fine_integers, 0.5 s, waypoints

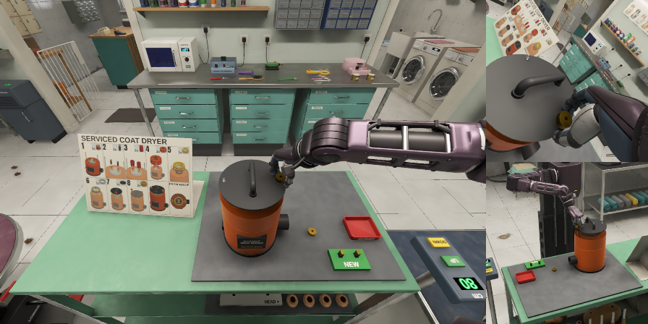R 481 -138 281, -1 -1 -100, 94 35 -1, 35, tips 13 15 104, 20 63 105, 5 63 105, -8 34 53, -19 33 48. Base. Camera 134 -10 653, 75 -6 -66, -8 -100 0
48070,-13762,28130,-17928,-25713,174,3486,1257,1548,10428,2004,6303,10532,548,6284,10514,-828,3391,5282,-1856,3332,4844,0,0,0

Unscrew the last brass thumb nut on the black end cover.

48259,-13608,28144,-29055,-11884,143,2504,1257,2049,10428,2004,5803,10532,547,5783,10514,-827,3386,5549,-1793,3243,5001,13,-1,4
